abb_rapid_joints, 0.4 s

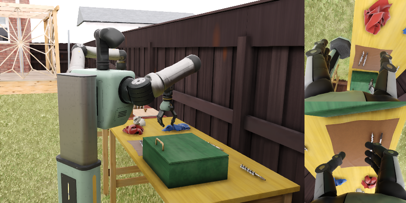R joints 113 17 -114 97 -70 19 23, 531 -66 175, 1 0 -100, -83 56 -1, 50, tips 0 -35 145, 23 33 147, 0 33 147, -23 33 147. L joints 136 44 -132 96 -81 31 -77, 536 343 293, -1 0 -100, 87 -50 -1, 126, tips 0 76 145, 23 -74 147, 0 -74 147, -23 -74 147. Torso joints 748. Base. Camera -923 -1073 634, 78 60 -18, 62 -79 1
T_ROB_R: MoveAbsJ [112.7,17.0,-114.2,97.4,-70.0,18.7,23.5], vmax, fine, tool0;
T_ROB_R: g_MoveTo 49.6;
T_ROB_R: Set_thumb [0.0,-34.8,145.1];
T_ROB_R: Set_index [23.0,32.5,146.8];
T_ROB_R: Set_middle [0.0,32.5,146.9];
T_ROB_R: Set_ring [-23.0,32.7,146.6];
T_ROB_L: MoveAbsJ [136.4,44.3,-132.2,96.1,-80.6,30.6,-77.5], vmax, fine, tool0;
T_ROB_L: g_MoveTo 126.1;
T_ROB_L: Set_thumb [0.0,75.7,144.9];
T_ROB_L: Set_index [23.0,-74.0,146.6];
T_ROB_L: Set_middle [0.0,-74.0,146.6];
T_ROB_L: Set_ring [-23.0,-74.0,146.6];
Set_torso [747.8];
Set_base [0.0,0.0,0.0];

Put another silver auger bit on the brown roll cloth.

T_ROB_R: MoveAbsJ [116.7,28.3,-118.9,100.6,-70.3,19.4,14.1], vmax, fine, tool0;
T_ROB_R: g_MoveTo 50.0;
T_ROB_R: Set_thumb [0.0,-35.0,145.1];
T_ROB_R: Set_index [23.0,32.6,146.8];
T_ROB_R: Set_middle [0.0,32.6,146.9];
T_ROB_R: Set_ring [-23.0,32.8,146.5];
T_ROB_L: MoveAbsJ [136.4,44.4,-132.2,96.1,-80.6,30.6,-77.5], vmax, fine, tool0;
Set_base [0.0,0.1,0.0];
